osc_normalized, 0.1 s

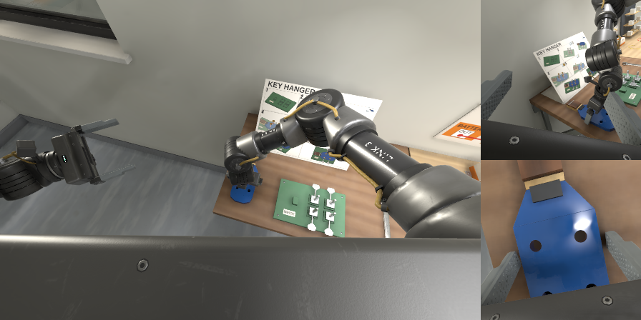R 443 -20 17, 32 -9 -94, -27 -96 0, 102. L 379 296 356, 47 -88 -7, -83 -41 -39, 110. Base. Camera 116 2 745, 50 0 -87, 1 -100 0

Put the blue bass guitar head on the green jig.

[0.001, 0.003, -0.002, -0.004, 0.000, 0.000, -0.12, 0.000, 0.000, 0.000, 0.000, 0.000, 0.000, -1.00, 0.000, 0.000, 0.000]
